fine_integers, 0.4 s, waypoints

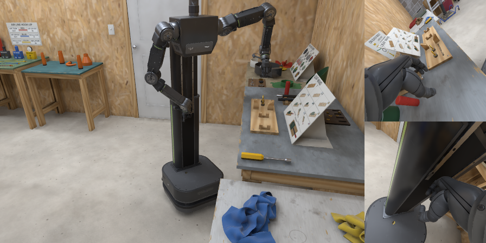R -8 -54 728, -9 -10 -99, -76 64 0, 18, tips 14 18 90, 14 61 91, 5 37 62, -8 34 56, -18 33 50. L 162 521 1030, 5 -4 -100, -89 44 -7, 47, tips 13 -11 105, 20 -70 105, 5 -71 105, -8 -33 54, -18 -33 49. Base. Camera 1629 -844 1595, -82 38 -43, 44 90 -3
-759,-5360,72810,12714,-27345,853,1791,1358,1819,9033,1396,6060,9127,528,3680,6250,-848,3393,5572,-1753,3273,5046,16186,52142,103040,-16437,26465,-985,4705,1307,-1077,10469,1959,-7030,10547,517,-7053,10466,-801,-3348,5361,-1767,-3274,4860,0,0,0

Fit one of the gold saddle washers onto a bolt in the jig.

-749,-5356,72805,12714,-27349,854,1769,1356,1861,9036,1439,6023,9121,450,3681,6268,-855,3396,5491,-1722,3275,5055,26689,64409,104896,-16981,26401,-97,5546,1304,-569,10490,1960,-7353,10543,520,-7305,10440,-805,-3354,5605,-1804,-3277,5059,1,0,-1
